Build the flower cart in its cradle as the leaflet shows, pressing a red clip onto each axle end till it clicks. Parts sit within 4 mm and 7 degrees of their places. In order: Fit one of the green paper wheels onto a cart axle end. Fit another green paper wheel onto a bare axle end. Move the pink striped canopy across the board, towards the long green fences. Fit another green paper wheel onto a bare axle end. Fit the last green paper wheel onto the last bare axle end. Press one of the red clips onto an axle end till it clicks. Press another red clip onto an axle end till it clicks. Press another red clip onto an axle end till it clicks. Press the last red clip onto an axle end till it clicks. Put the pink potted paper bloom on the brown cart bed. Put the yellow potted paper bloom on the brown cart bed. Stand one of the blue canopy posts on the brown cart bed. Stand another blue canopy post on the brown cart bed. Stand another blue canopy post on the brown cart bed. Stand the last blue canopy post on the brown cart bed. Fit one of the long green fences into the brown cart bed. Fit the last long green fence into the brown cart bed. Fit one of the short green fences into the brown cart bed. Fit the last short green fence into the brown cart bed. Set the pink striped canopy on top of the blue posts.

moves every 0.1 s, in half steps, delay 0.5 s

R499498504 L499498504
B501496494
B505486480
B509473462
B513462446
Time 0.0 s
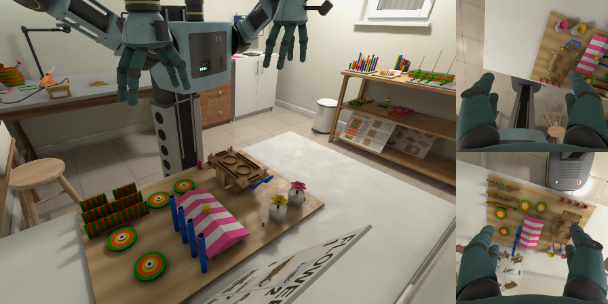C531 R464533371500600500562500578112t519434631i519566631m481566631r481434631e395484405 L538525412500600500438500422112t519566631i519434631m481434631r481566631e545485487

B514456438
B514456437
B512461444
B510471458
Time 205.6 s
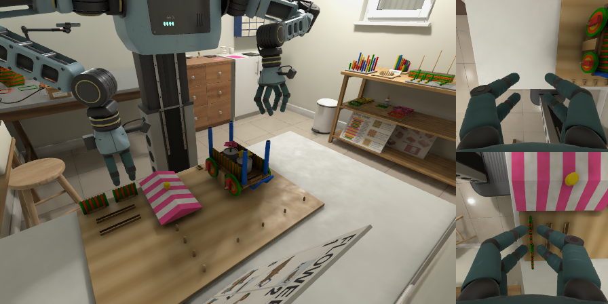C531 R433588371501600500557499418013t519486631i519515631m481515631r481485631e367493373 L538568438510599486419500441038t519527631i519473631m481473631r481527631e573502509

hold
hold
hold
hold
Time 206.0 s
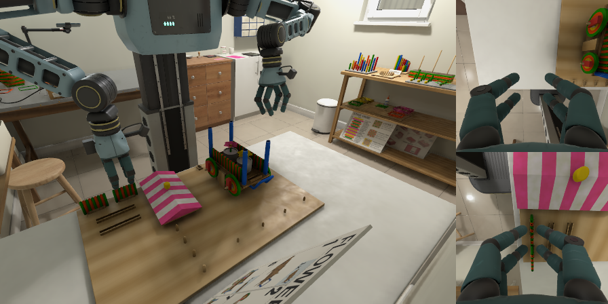C531 R433590371500600500559499419013t519486631i519515631m481515631r481485631e368494372 L538568438510599486419500441038t519527631i519473631m481473631r481527631e573502509

hold
R499514502
R499528502
R499536502
R499532502
R499520502
hold
R499504502500500500500
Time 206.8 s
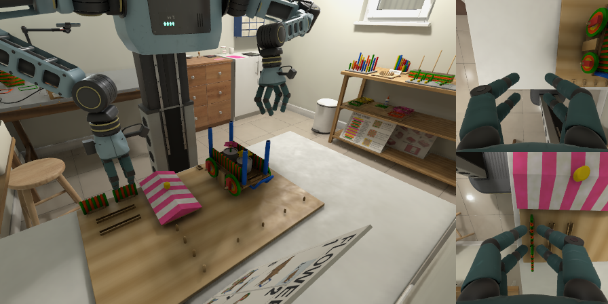C531 R433590371500600500559499419013t519486631i519515631m481515631r481485631e368494372 L538568438510599486419500441038t519527631i519473631m481473631r481527631e573502509

hold
hold
hold
R499498502t500504501i500495500m500495500r500505500
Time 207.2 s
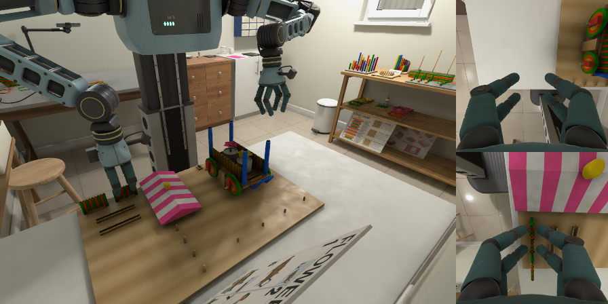C531 R433596371500600500559500419013t519486631i519515631m481515631r481485631e370495370 L538568438510599486419500441038t519527631i519473631m481473631r481527631e573502509

hold
Rt500504500i500495500m500495500
Rt500506500i500495500m500495500r500505500
Rt500506500i500495500m500495500r500505500
Rt500501499i500497499m500498499r500502499
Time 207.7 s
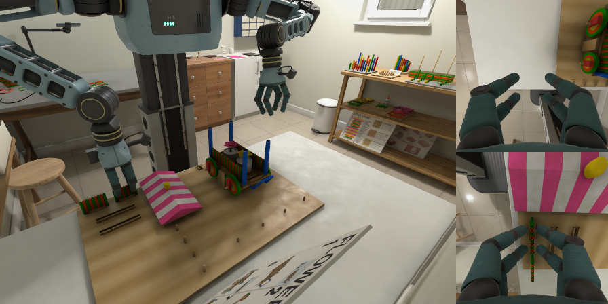C531 R432596371500600500559500419013t519486631i519515631m481515631r481485631e371496370 L538568438510599486419500441038t519527631i519473631m481473631r481527631e573502509

Rt500503497i500492496m500493496r500506497
Rt500507496i500487493m500488494r500511494
R499498502t500509496i500486493m500487494r500513494
R499488502i500488494
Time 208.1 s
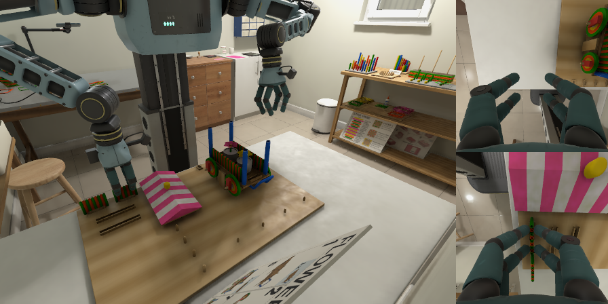C531 R432596371500600500559500419004t519490631i519510631m481510631r481489631e371496370 L538568438510599486419500441038t519527631i519473631m481473631r481527631e573502509

R499478502
R499464502
R503454502
R518438501502500501500
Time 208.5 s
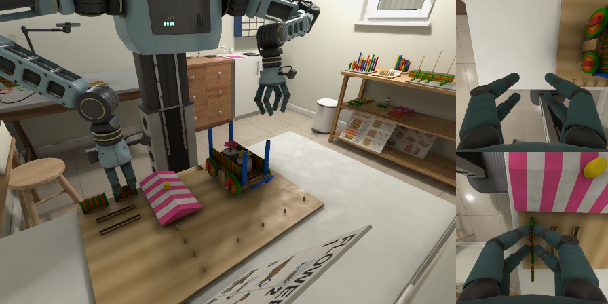C531 R432596371500600500559500419002t519490631i519509631m481509631r481491631e371496370 L538568438510599486419500441038t519527631i519473631m481473631r481527631e573502509

R538422501505500503500
R564400500506500506500
R585382500508498507500
R601372500509498508500
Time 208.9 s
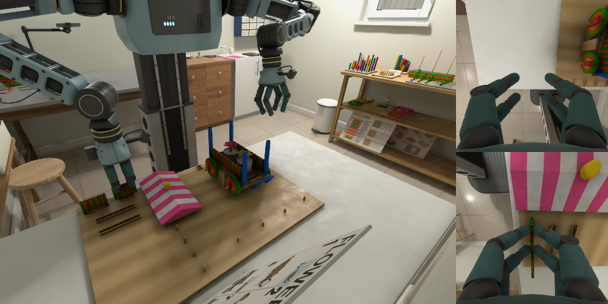C531 R432593371500600500558500419001t519491631i519509631m481509631r481491631e369495371 L538568438510599486419500441038t519527631i519473631m481473631r481527631e573502509

R613370500509500508500
R624374501511500509500e616462437 Le500500500
R631380501511500509500e632458442
R640390501510500506500e645458452
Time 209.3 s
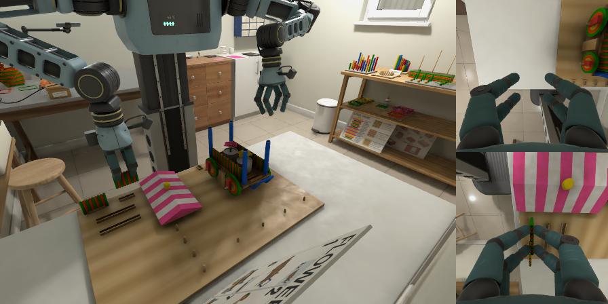C531 R437583370499600501558502419001t519491631i519509631m481509631r481491631e369493371 L538568438510599486419500441038t519527631i519473631m481473631r481527631e573502509

R646400503510500506500e654462464
R655414503510500506500e661468477
R660426502510498506500e666474491
R666444503509498505500e675482508
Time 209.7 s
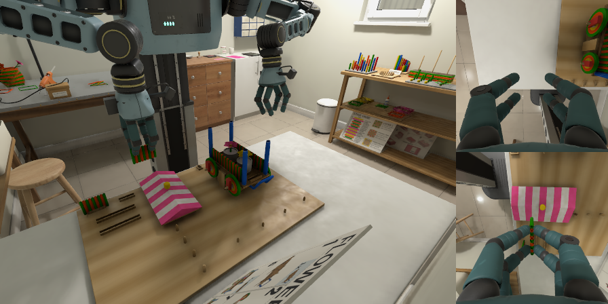C531 R450566370496600505558507419001t519491631i519509631m481509631r481491631e381489363 L538568438510599486419500441038t519527631i519473631m481473631r481527631e573502509

R669464502509500505500e677492525
R669494502509500505500
R662526503507500504500
R637570502508500502500
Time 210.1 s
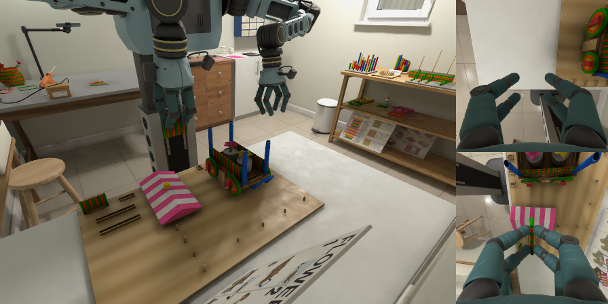C531 R475548370491599511558515420001t519491631i519509631m481509631r481491631e404483356 L538568438510599486419500441038t519527631i519473631m481473631r481527631e573502509

R605608502504500500500
R564630500503500499500
R532634500
R510628499
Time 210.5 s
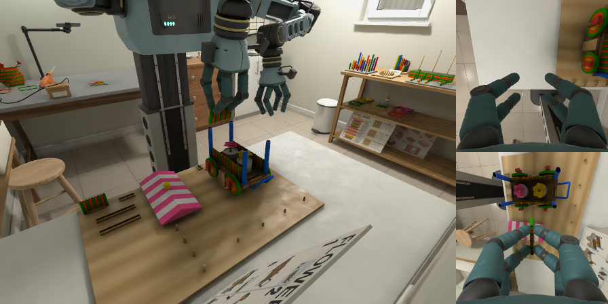C531 R500541369487598517557522421001t519491631i519509631m481509631r481491631e431481358 L538568438510599486419500441038t519527631i519473631m481473631r481527631e573502509

R499618497
R497600498
R495578497
R494554499
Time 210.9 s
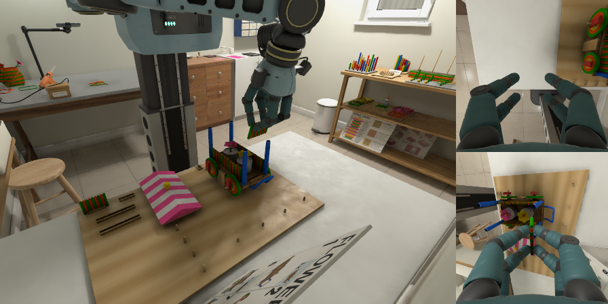C531 R520553370484596522557527422001t519491631i519509631m481509631r481491631e453490369 L538568438510599486419500441038t519527631i519473631m481473631r481527631e573502509

R496532500
R496518500
hold
hold
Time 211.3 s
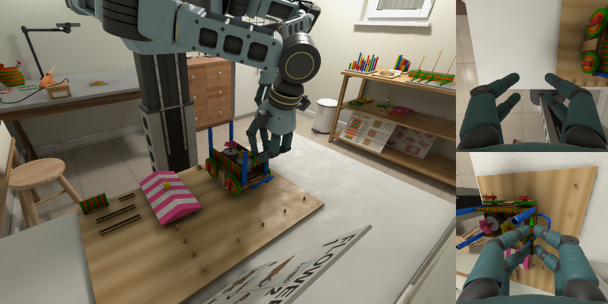C531 R521571370484596522557527422001t519491631i519509631m481509631r481491631e457499374 L538568438510599486419500441038t519527631i519473631m481473631r481527631e573502509

hold
hold
hold
hold
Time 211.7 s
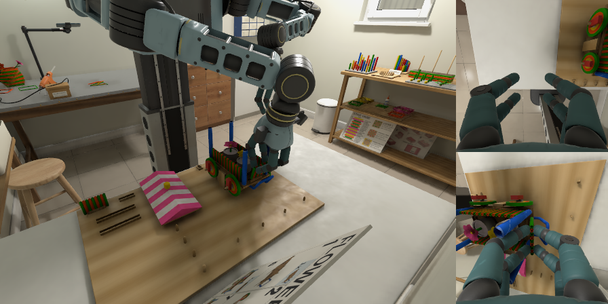C531 R521578370485596521557526422001t519491631i519509631m481509631r481491631e458503375 L538568438510599486419499441038t519527631i519473631m481473631r481527631e573502509

R495498501
R493498501
hold
hold
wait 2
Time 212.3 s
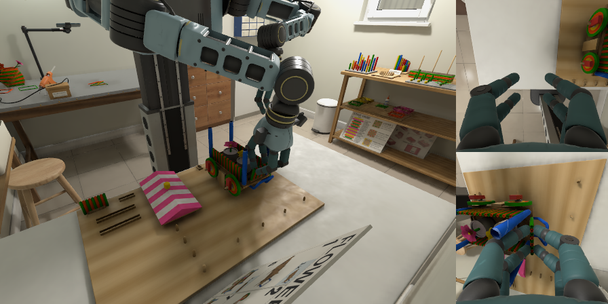C531 R521579370485597521557526422001t519491631i519509631m481509631r481491631e458503375 L538568438510599486419499441038t519527631i519473631m481473631r481527631e573502509

R492500507
R486502513
R482504515
R483504513
R488508509
R493510505
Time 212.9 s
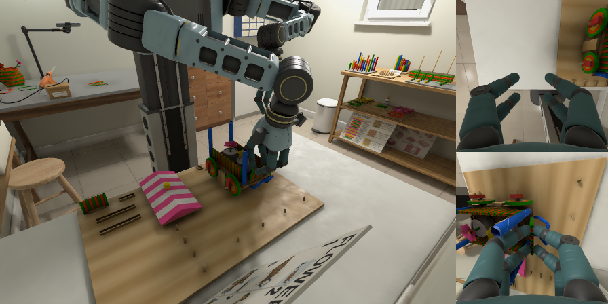C531 R521579370485597521557526422001t519491631i519509631m481509631r481491631e458503375 L538568438510599486419499441038t519527631i519473631m481473631r481527631e573502509

R496508502
R498506499
R499502497
R500502496
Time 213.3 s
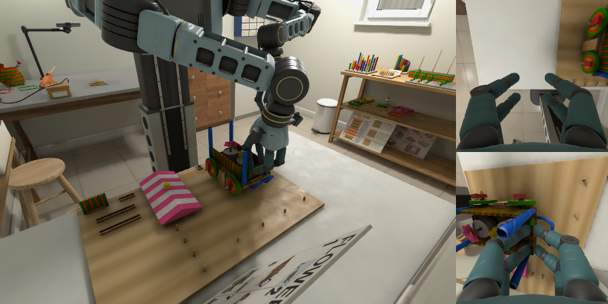C531 R519580371485597521557526422001t519491631i519509631m481509631r481491631e455503373 L538568438510599486419499441038t519527631i519473631m481473631r481527631e573502509

R499502497498500499500
R497502501497500498500
R495502504488500493500
R491502508480500486500
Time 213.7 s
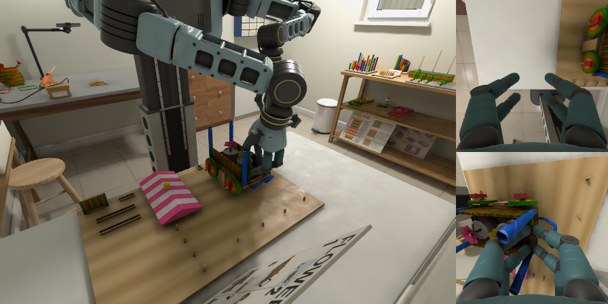C531 R519581372485597521557526422001t519491631i519509631m481509631r481491631e455504373 L538568438510599486419499441038t519527631i519473631m481473631r481527631e573502509

R486502513471500479500
R484502516468500475500
R488502514474500481500
R491500511486500488500
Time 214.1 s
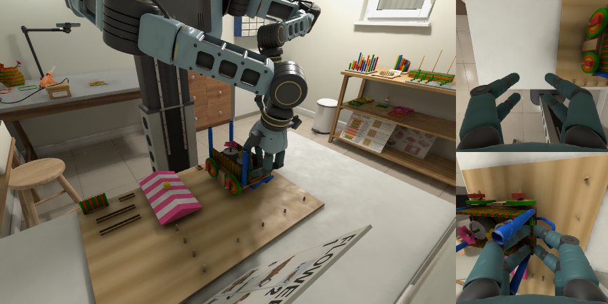C531 R519582371485597521557526422001t519491631i519509631m481509631r481491631e456504374 L538568438510599486419499441038t519527631i519473631m481473631r481527631e573502509

R494500506
R496500502
hold
hold
